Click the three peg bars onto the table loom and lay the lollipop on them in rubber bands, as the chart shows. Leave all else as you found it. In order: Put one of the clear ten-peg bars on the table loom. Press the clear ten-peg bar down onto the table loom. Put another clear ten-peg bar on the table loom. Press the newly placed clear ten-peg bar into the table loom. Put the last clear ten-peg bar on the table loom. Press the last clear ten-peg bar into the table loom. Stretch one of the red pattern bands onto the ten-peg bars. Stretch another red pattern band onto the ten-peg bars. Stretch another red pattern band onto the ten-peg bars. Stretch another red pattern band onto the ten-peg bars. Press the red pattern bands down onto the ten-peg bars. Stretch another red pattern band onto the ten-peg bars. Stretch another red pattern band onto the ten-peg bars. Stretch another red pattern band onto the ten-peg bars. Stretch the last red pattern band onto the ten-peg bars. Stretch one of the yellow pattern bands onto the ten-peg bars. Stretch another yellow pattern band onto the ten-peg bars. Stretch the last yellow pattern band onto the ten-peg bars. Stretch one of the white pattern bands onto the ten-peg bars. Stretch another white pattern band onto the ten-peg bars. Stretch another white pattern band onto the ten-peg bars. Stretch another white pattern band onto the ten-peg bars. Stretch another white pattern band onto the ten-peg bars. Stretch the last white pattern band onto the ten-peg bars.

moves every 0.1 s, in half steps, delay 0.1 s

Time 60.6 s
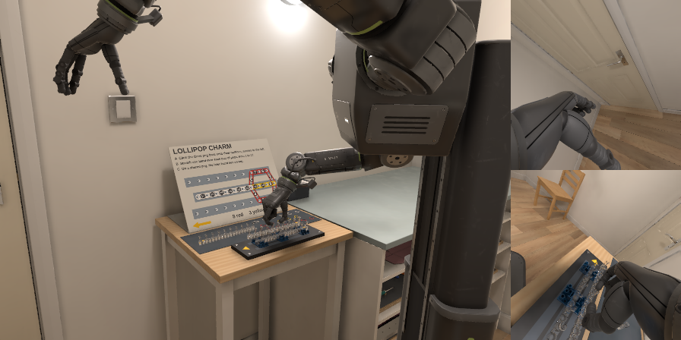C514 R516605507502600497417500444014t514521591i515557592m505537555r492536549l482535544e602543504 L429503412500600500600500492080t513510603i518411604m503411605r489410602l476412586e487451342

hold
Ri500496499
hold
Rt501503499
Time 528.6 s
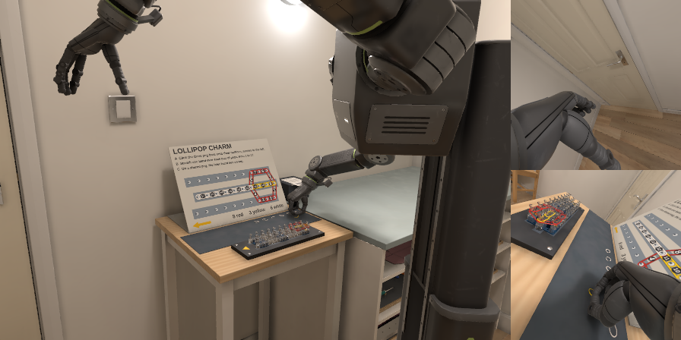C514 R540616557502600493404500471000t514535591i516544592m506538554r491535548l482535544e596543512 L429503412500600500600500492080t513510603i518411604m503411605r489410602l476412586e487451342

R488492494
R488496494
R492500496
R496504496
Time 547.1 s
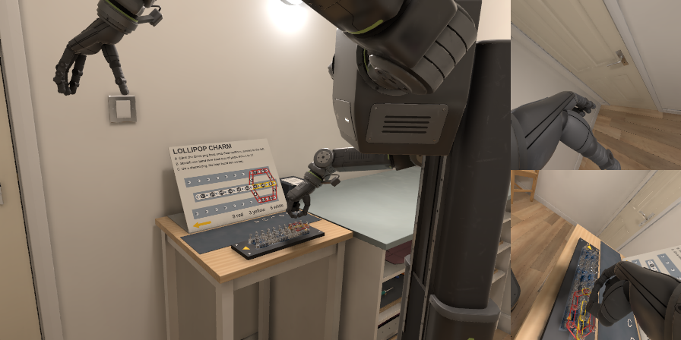C514 R534601512500600500403500474000t522538590i517554598m505536564r492533553l483533547e616538483 L429503412500600500600500492080t513510603i518411604m503411605r489410602l476412586e487451342

Rt513537474i506541482m499588504r494584522l483563528
Rt500529478i504517487r496572495l484565507
Rt495518485m501515491r499536484l489543488
Rt497506496i501501499m501495504r500509493l497515489
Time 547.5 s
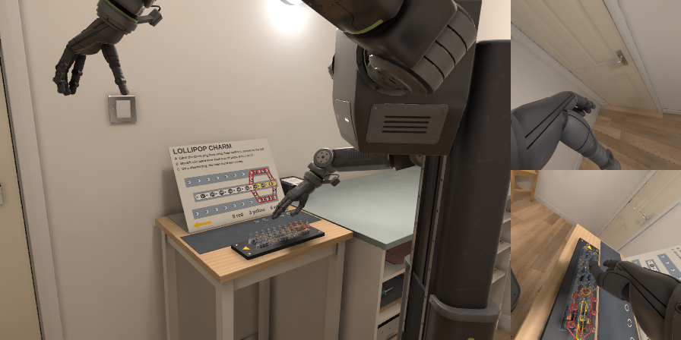C514 R534601512500600500403500474029t552578567i522617586m503622592r486607594l468585586e616538483 L429503412500600500600500492080t513510603i518411604m503411605r489410602l476412586e487451342

Rt497495508i501491509m500454517r501483510l499499500
Rt492487515i501480515m501419495r504437509l506466512
Rt483483515i502483513m501420462r506417477l514436495
Rt482486510i501484509m499452448r505436454l515439470
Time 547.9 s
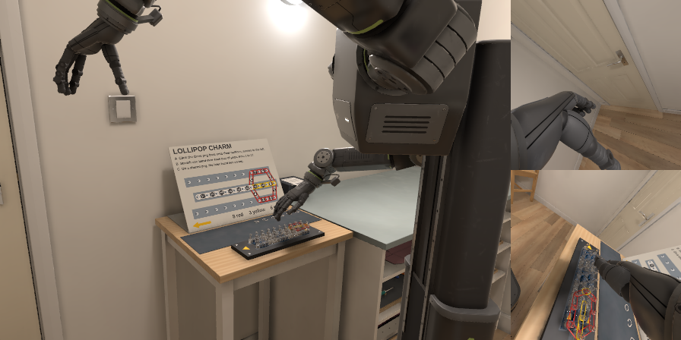C514 R534601512500600500403500474003t545580570i524610592m506581606r487595599l466591581e616538483 L429503412500600500600500492080t513510603i518411604m503411605r489410602l476412586e487451342

Ri500490505m498487464r503474452l514466461
Rm501500486l507494472
Rl500499491
Rt500499500l500500496
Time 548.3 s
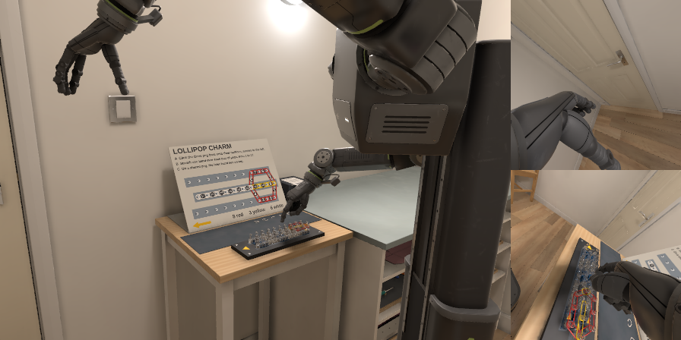C514 R534601512500600500403500474000t528567579i524594602m504533556r492532551l482531550e616538483 L429503412500600500600500492080t513510603i518411604m503411605r489410602l476412586e487451342

R500500500502496500500m500500499
R498498504502490500500t500499500
R496498508502478498500
R494498512504468496500
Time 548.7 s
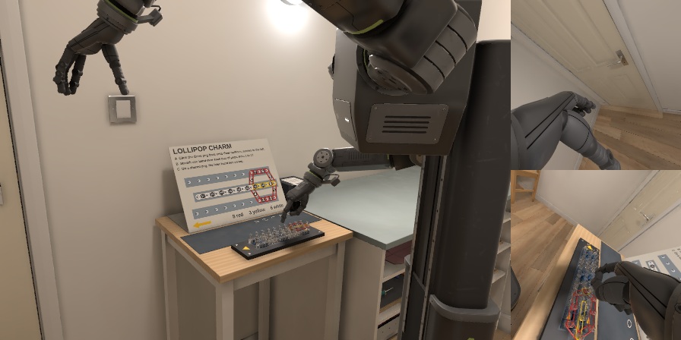C514 R534601512500600501404500473000t528566579i524593602m504534554r492532549l481531546e616538484 L429503412500600500600500492080t513510603i518411604m503411605r489410602l476412586e487451342

R494498516504460496500
R492496518504454496500
R492496520504452496500
R492496520506450494500
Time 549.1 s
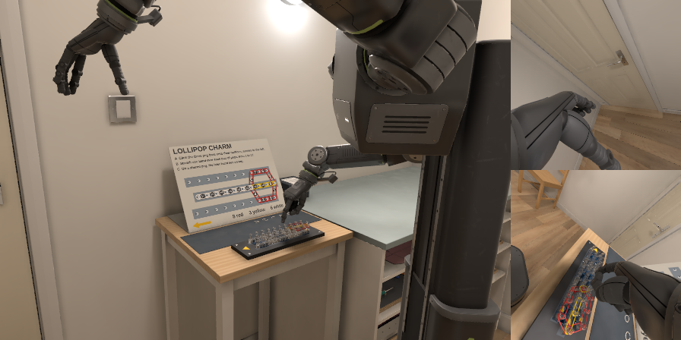C514 R533601515502600503412503453000t528566579i524593602m504534554r492532549l482531546e614536494 L429503412500600500600500492080t513510603i518411604m503411605r489410602l476412586e487451342

R492496520506450494500
R492496520506450494500
R492496518504450494500
R492496518504452494500
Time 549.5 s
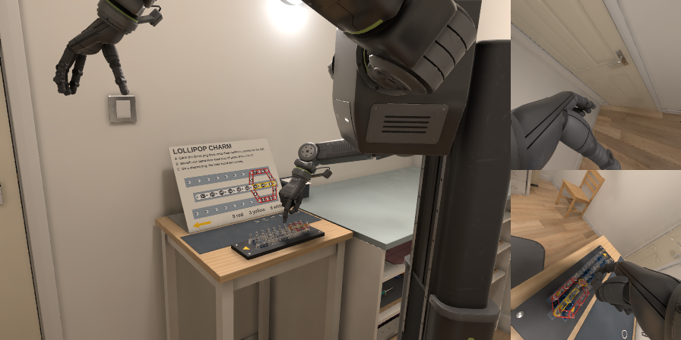C514 R531600519504600507429508430000t528566579i524593602m504534554r492532549l482531546e609534507 L429503412500600500600500492080t513510603i518411604m503411605r489410602l476412586e487451342

R492496518504454496500e463480565
R492496518504456496500e463470567
R494496514504462496500e467470561
R496496512504468496500e469468552
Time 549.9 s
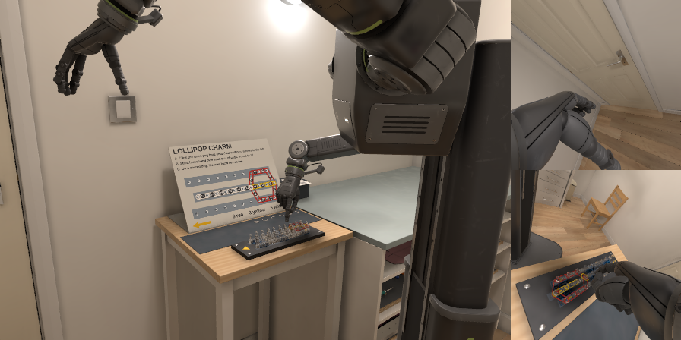C514 R529600522504599510450511414000t528566579i524593602m504534554r492532549l482531546e603531517 L429503412500600500600500492080t513510603i518411604m503411605r489410602l476412586e487451342

R498496506504478498500e477470542
R500498504502486498500
hold
hold
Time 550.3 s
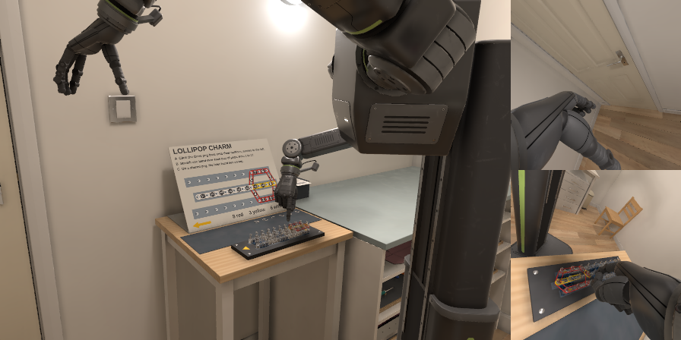C514 R529599524504599513465514408000t528566579i524593602m504534554r492532549l482531546e599526525 L429503412500600500600500492080t513510603i518411604m503411605r489410602l476412586e487451342

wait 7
Rt500499502
Rt499487513i497499501m500500501
Rt494461526i493498502m501501504r500500502
Rt490440524i491497501m501501506r500501504l501501502
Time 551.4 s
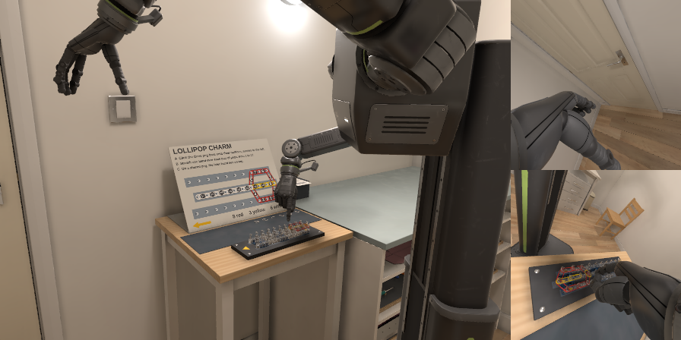C514 R529600524505599513465514407000t527560586i523593603m504534554r492532549l482531546e599526526 L429503412500600500600500492080t513510603i518411604m503411605r489410602l476412586e487451342

Rt488438512i492497501l501501503
Rt490460502m500502505r500501504
Rt493477497r500501503l500501502
hold
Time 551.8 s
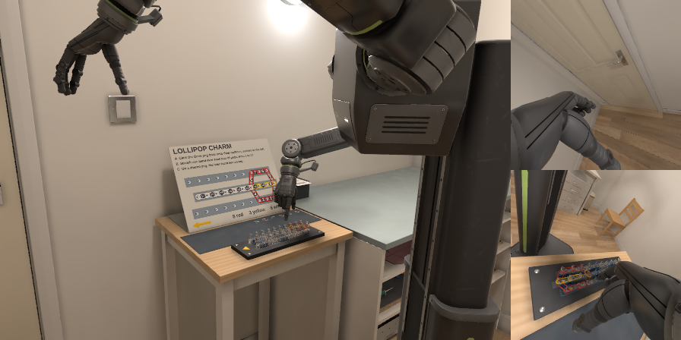C514 R529600524505599513465514407052t515497605i514589604m505535561r492533554l482532549e599526526 L429503412500600500600500492080t513510603i518411604m503411605r489410602l476412586e487451342

Rt498494498i499500500m500501501
R502498498500502500500t499505500i499495502
R502498496500506502500t500510497i499490499
R502500492498514502500t500514491i500489497
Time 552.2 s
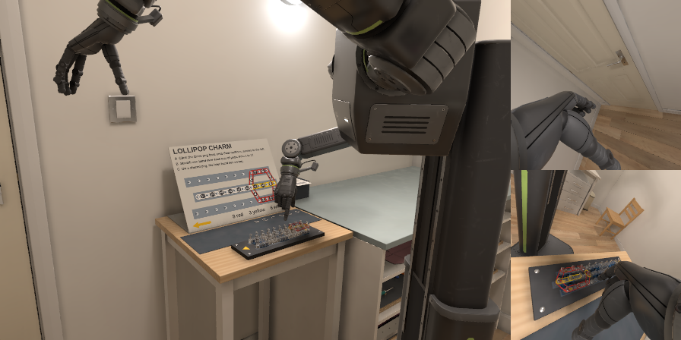C514 R529600524505599513465514407055t512494604i513587605m505537562r492533555l482533550e599526526 L429503412500600500600500492080t513510603i518411604m503411605r489410602l476412586e487451342

R502502486498526502500t500512487i500489490
R502502482496536502500t500510489i500489488e524508474
R502502480496544504500t501511493i501490490e529510466
R502502478496548504500t501511497i501490495
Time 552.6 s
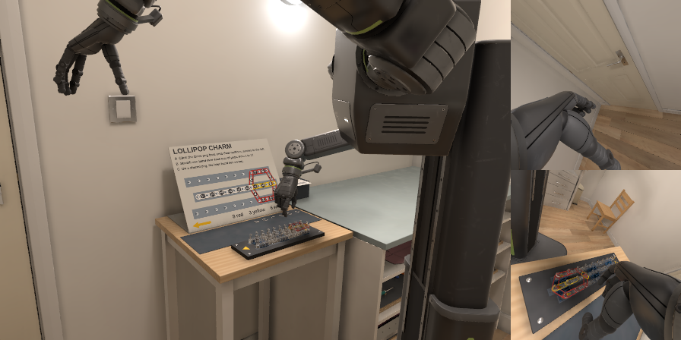C514 R529600522506599510451512413031t513509592i513570594m505537562r492533555l482533550e601527523 L429503412500600500600500492080t513510603i518411604m503411605r489410602l476412586e487451342

R502504478496550504500t501507499i501491498
R502504476496550504500i500495500
R502504478496550506500i500495500
R502504478494550506500i500496500
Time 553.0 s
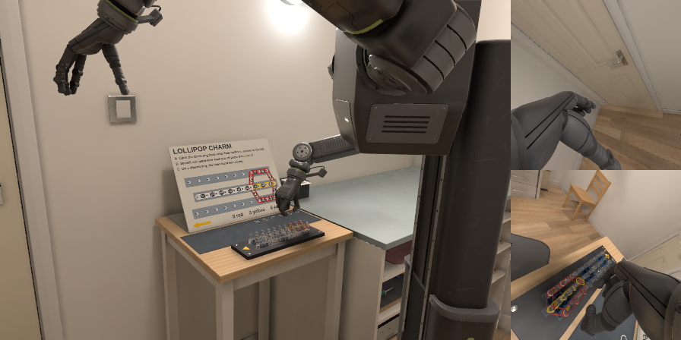C514 R529601519506600506429509431018t514518590i514561591m505537562r492533555l482533550e607529516 L429503412500600500600500492080t513510603i518411604m503411605r489410602l476412586e487451342

R504504478494550506500t500501500
R504504478494548504500t500503500
R504504478496548504500t500501500i500498500
R502504478496548504500t500504499i501496499m500500498r500501498l500500499
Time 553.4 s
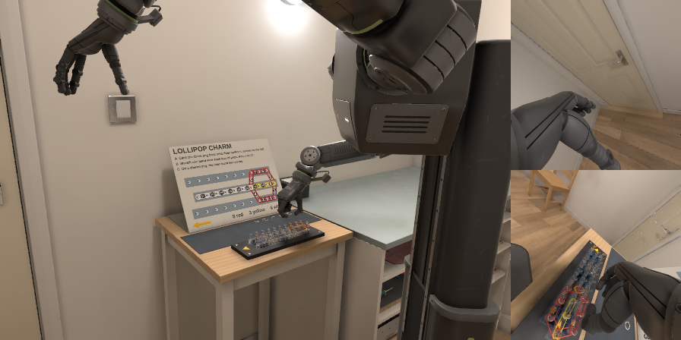C514 R529602515504600502412505453015t514520590i514557591m505537562r492533555l482533550e612532506 L429503412500600500600500492080t513510603i518411604m503411605r489410602l476412586e487451342

R502504478496548504500t500499500i500499500m500500501r499500500l500500501
R502502480496544504500t501501500i500501500m500500501
R504502482496538504500m500500501r500500501l500500501
R504506486498530504500t500501500
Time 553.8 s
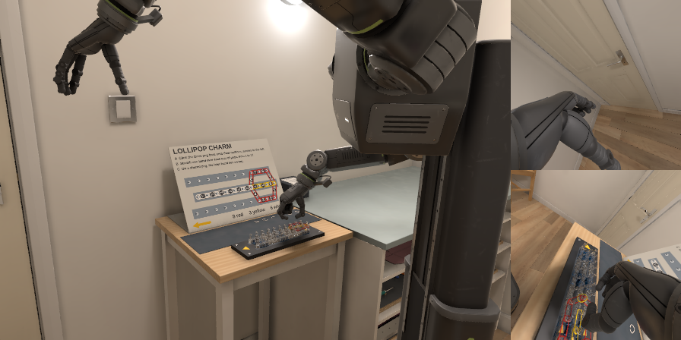C514 R529602512502600498402502479013t514521590i514556591m505537563r491534555l482533550e615535495 L429503412500600500600500492080t513510603i518411604m503411605r489410602l476412586e487451342

R502512490498522502500
R502518492
R502520496
R502518498500502500500
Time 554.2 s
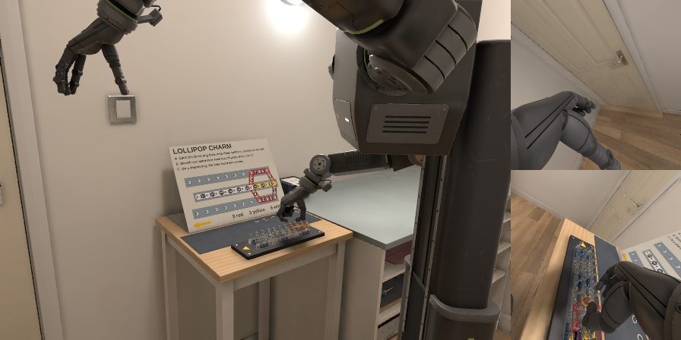C514 R529604510501600497400500490013t514521590i514557591m505537562r492534555l482533550e616538487 L429503412500600500600500492080t513510603i518411604m503411605r489410602l476412586e487451342

hold
hold
hold
hold
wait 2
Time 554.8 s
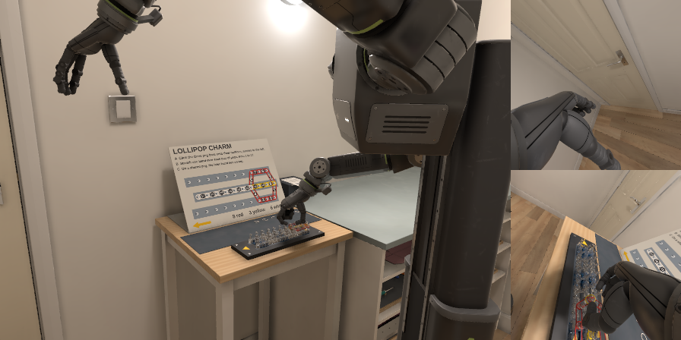C514 R529606510501600497400501491013t514522590i514557591m505537562r492534555l482533550e615538487 L429503412500600500600500492080t513510603i518411604m503411605r489410602l476412586e487451342

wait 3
R502504500
R502510500
R502514500
R502514500500502502500
R502514498
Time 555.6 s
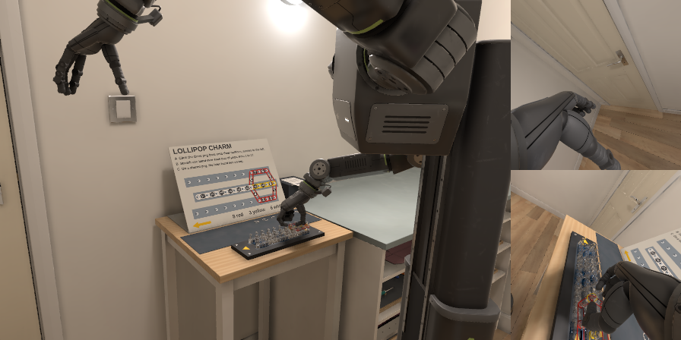C514 R529608510501600497400501491013t514522590i514557591m505537562r492534555l482533550e615539487 L429503412500600500600500492080t513510603i518411604m503411605r489410602l476412586e487451342

R502512498
R502512498500500500500
hold
Rt501500501i500501501
